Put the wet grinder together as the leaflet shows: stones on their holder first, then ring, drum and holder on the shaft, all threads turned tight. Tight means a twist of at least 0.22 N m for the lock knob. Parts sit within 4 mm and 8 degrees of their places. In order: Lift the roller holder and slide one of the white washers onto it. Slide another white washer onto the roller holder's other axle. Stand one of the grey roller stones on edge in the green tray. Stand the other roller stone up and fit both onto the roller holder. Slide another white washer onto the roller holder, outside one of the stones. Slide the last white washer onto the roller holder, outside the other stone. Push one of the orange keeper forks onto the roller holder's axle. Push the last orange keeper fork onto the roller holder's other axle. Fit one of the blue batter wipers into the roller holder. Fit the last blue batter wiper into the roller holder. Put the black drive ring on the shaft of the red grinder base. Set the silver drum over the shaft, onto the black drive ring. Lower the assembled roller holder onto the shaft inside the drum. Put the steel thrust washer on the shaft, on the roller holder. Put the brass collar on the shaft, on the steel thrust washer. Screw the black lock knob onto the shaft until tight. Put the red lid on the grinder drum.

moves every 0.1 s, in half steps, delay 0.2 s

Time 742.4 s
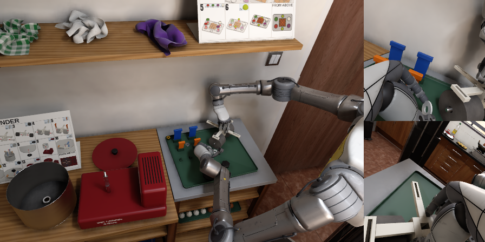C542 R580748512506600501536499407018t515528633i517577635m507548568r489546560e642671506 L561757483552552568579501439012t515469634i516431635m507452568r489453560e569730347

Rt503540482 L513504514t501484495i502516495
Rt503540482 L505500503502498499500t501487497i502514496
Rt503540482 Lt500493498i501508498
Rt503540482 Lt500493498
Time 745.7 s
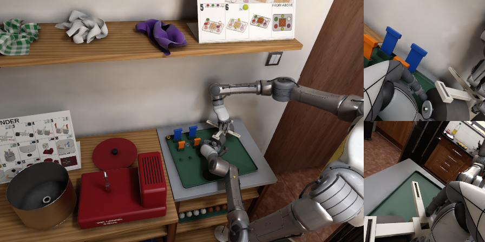C542 R580748512506600501536499407018t515528633i517577635m507548568r489546560e642671506 L567758492549544575584498446021t514476633i516424636m507453574r489456566e581737354

Rt503540482 L495500488t500496500i500503500
Rt503540482 L495500486t499504501i499495501m500500497r500500497
Rt503540482 L499498489m500500499r500499499
Rt503540482 L500498494m500500502r500500502
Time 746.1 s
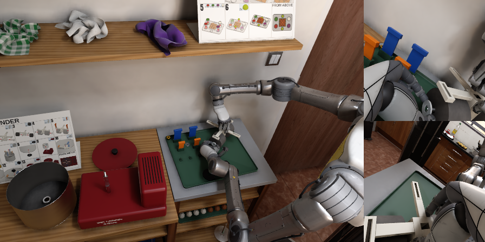C542 R580748512506600501536499407018t515528633i517577635m507548568r489546560e642671506 L566759490549544575584498446013t515470633i517429635m507453573r489456565e580736352

Rt503540482 Lt499503501i499498501m500500507r500501506
Rt503540482 Lt500502500r500501506
Rt503540482 Lt501498500i500501500m500500505
Rt503540482 Lt501494500i500505500
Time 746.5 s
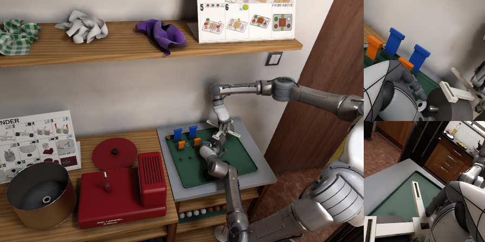C542 R580748512506600501536499407018t515528633i517577635m507548568r489546560e642671506 L566759489549544575584498446019t514474634i516424635m507453577r489456569e580736351

Rt503540482 Lt501495500i500506500
Rt503540482 Lt501496500i500505500
Rt503540482 Lt500496500i500506500
Rt503540482
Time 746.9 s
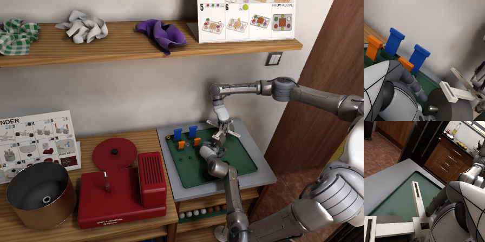C542 R580748512506600501536499407018t515528633i517577635m507548568r489546560e642671506 L566759489549544575584498446012t515469634i516429636m507453580r489456571e580736351

Rt503540482 Lt500499500i500503499
Rt503540482 Lt500494499i501508498m500500499r500500499
Rt503540482 L502498500t500499500i500501500m500499500r500500501
Rt503540482 L503498503i500499500
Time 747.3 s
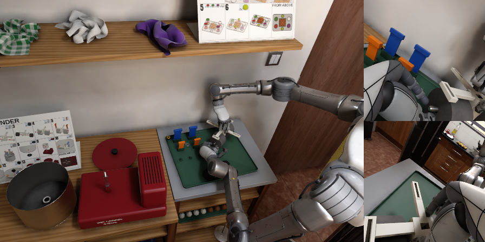C542 R580748512506600501536499407018t515528633i517577635m507548568r489546560e642671506 L566759489549544575584498446007t516467634i517434635m507453580r489456571e580736351

Rt503540482 L505498505m500500501r500500501
Rt503540482 L508498508i500498500
Rt503540482 L510498509
Rt503540482 L510498509
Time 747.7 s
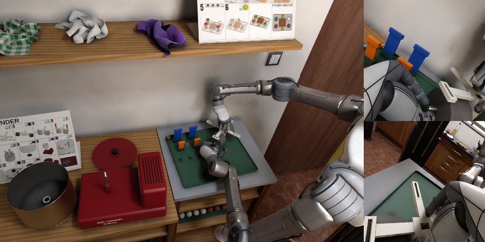C542 R580748512506600501536499407018t515528633i517577635m507548568r489546560e642671506 L566759490549544575584498446006t516465634i517434635m507453580r489456572e580736353

Rt503540482 L507498506
Rt503540482
Rt503540482
Rt503540482
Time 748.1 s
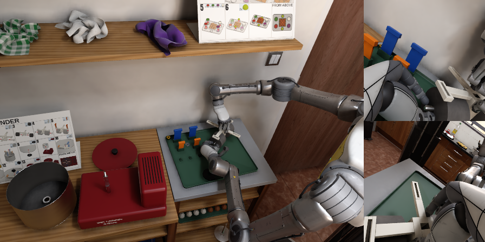C542 R580748512506600501536499407018t515528633i517577635m507548568r489546560e642671506 L567759492549544575584498446006t516466634i517434635m507453581r489456572e581737354

Rt503540482
Rt503540482 L502498499
Rt503540482
Rt503540482 L502498500
Rt503540482
Rt503540482 L502498499
Rt503540482
Rt503540482
Rt503540482
Rt503540482 Lt500502500i500498500
Rt503540482 Lt499506500i499495500
Rt503540482 Lt498509500i499493500
Rt503540482 Lt498509500
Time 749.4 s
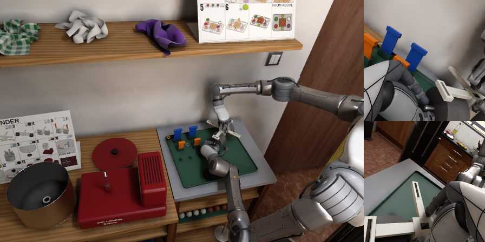C542 R580748512506600501536499407018t515528633i517577635m507548568r489546560e642671506 L567759491549544575584498446006t516466634i517433635m507453581r489456572e581737353

Rt503540482 Lt499507500
Rt503540482 L500498498t500502500
Rt503540482 Lt500498500
Rt503540482 L502498500
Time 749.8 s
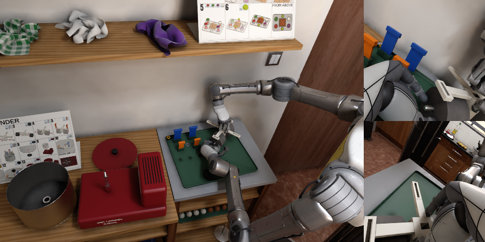C542 R580748512506600501536499407018t515528633i517577635m507548568r489546560e642671506 L567759492549544575584498446019t514475634i516427635m507453581r489456572e581737353

Rt503540482 L503498503
Rt503540482 L502496500t500498500
Rt503540482 L500496494
Rt503540482 L496496491
Rt503540482 L495498488
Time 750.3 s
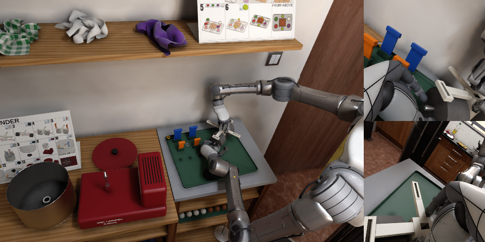C542 R580748512506600501536499407018t515528633i517577635m507548568r489546560e642671506 L567759491549544575584498446017t515473634i516427635m507453581r489456572e581737353

Rt503540482 L497498489
Rt503540482
Rt503540482 L500498498
Rt503540482
